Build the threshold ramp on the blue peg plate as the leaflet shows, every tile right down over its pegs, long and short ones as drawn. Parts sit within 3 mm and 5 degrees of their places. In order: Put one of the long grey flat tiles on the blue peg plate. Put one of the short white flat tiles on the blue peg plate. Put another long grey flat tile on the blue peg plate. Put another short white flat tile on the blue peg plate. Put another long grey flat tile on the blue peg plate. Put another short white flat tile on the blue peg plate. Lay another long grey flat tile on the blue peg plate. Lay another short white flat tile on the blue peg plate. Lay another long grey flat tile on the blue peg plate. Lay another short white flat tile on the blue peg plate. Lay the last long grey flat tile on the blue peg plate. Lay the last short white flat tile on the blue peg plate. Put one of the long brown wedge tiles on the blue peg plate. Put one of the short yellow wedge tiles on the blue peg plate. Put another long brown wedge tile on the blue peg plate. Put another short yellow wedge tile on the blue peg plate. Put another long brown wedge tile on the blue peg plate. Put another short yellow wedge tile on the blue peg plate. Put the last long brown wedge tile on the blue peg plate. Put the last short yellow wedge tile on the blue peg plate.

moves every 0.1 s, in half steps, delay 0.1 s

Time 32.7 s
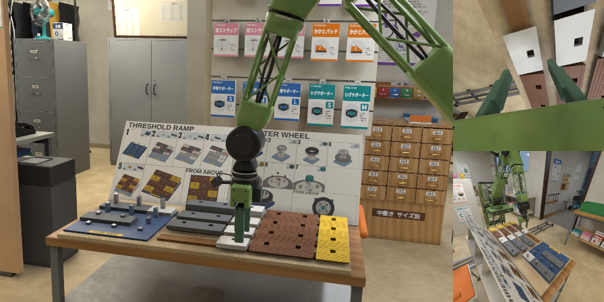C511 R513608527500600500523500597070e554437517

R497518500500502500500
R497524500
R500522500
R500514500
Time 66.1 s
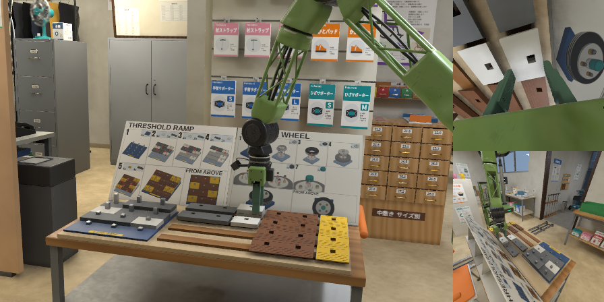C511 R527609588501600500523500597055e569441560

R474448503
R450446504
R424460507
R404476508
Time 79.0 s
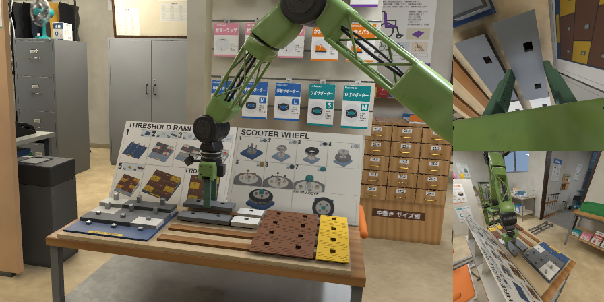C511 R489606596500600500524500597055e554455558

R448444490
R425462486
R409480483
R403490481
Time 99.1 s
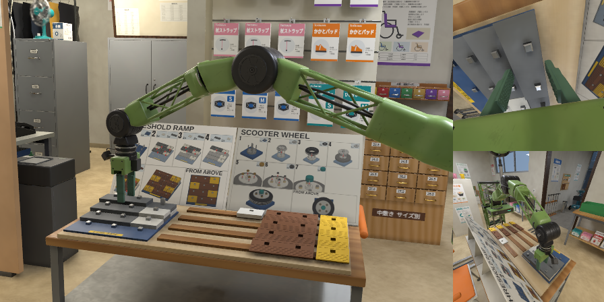C511 R424605597500600500523500597060e523499554

R560458495499500498510
R586472492
R601490491
R606496492500500500500
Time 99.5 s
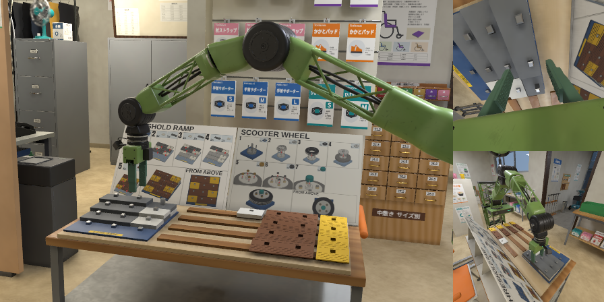C511 R438598595500600500523500597070e533478553

R609498492
R608500490
R606498492
R606498492
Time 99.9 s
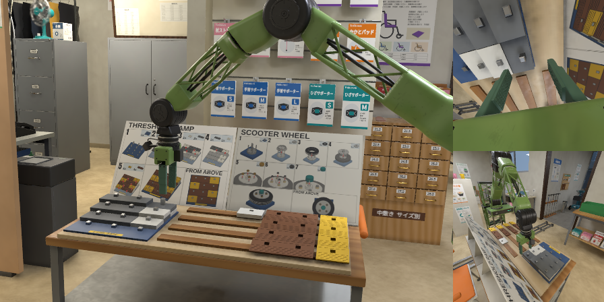C511 R462598593499600500523500597070e546461553

R608500490
R608500490
R607498493
R606498492
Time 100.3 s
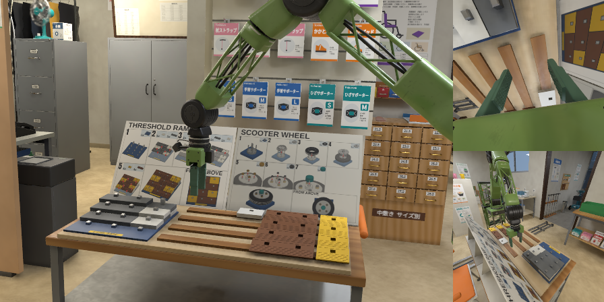C511 R487598591499600500523500597070e557448554

R605500490
R606500492
R606502492
R601512491
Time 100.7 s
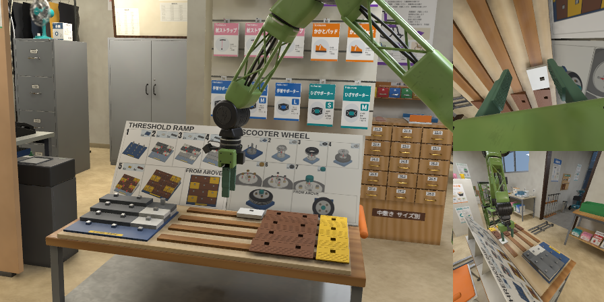C511 R510598589499600500523500597070e568439555

R589526493
R559538496
R530540499
R512532498
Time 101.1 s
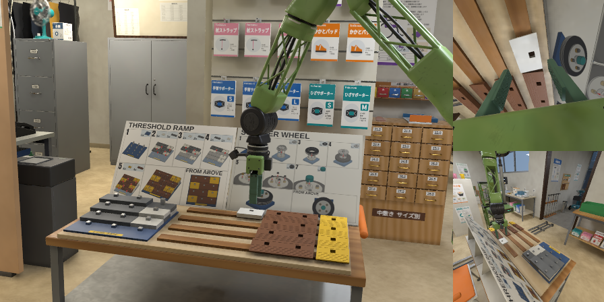C511 R527604588499600500523500597070e571439559

R502518499
hold
hold
R500500500
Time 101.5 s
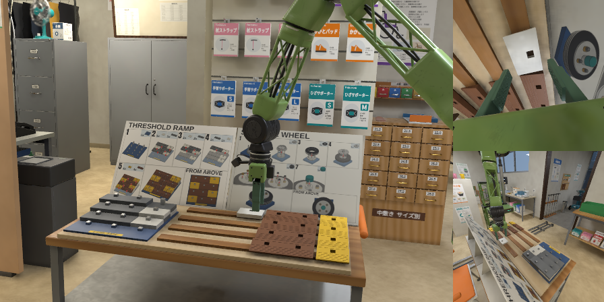C511 R527608588500600500523500597070e569440560

hold
hold
hold
R500510500
R500520500
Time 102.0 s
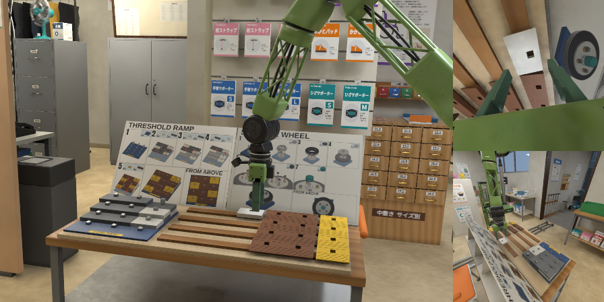C511 R527609588500600500523500597070e569441560

R500524500
R502522499
R499516498
R499508498
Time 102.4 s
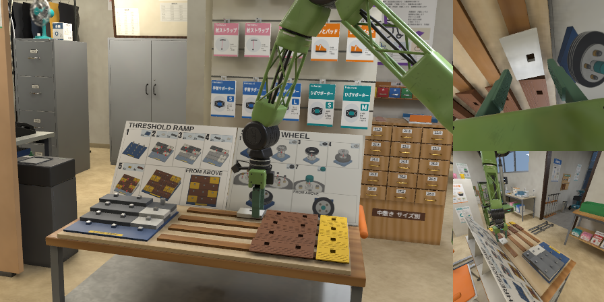C511 R527613588500600500523500597070e566444561

hold
hold
R500500500500500500460
R500500500500500500460
R500500500500500500460
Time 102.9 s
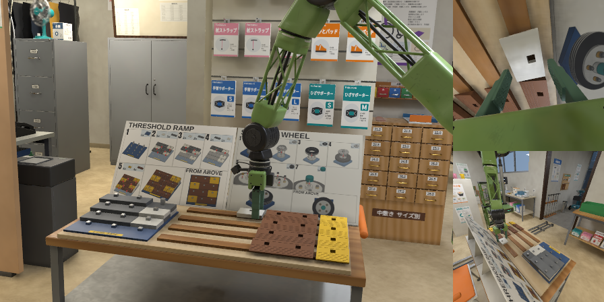C511 R527614587500600500523500597063e566444562

R500500500500500500460
R500500500500500500490
R500500500500500500490
R500496500500500500490
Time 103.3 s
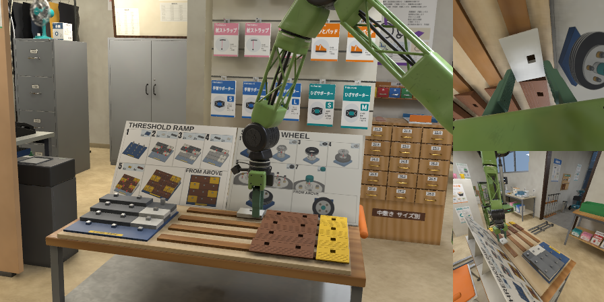C511 R527614587500600500523500597055e566444562

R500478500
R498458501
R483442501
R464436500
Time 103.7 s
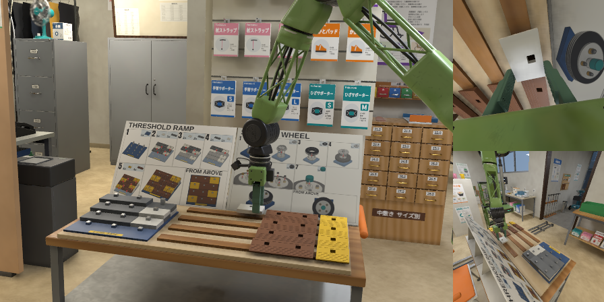C511 R527607588500600500523500597055e570439558

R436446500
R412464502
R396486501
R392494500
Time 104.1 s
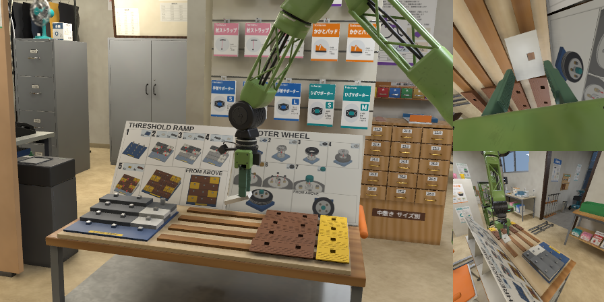C511 R511597588500600500523500597056e566440553

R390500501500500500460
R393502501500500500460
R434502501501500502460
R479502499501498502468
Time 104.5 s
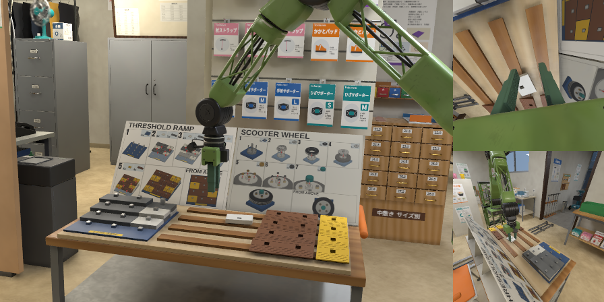C511 R488597588501600500523500597025e556448551

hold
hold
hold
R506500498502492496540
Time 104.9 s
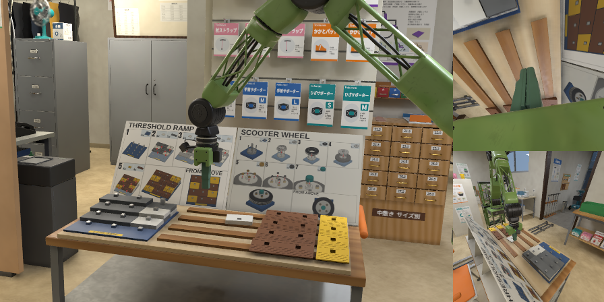C511 R487597588501600500522500597000e556448551

R512502496505484491540
R517500492510476487540
R521500491512470486540
R521500491513470484540
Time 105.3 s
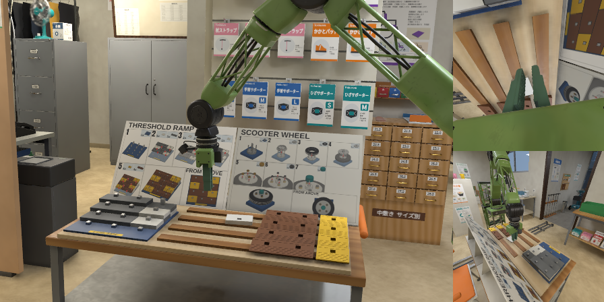C511 R490597587508600506508493599028e554448548

R522502492512470483540
R522502492512470483540
R522502492512468483527
R521502491512468483500
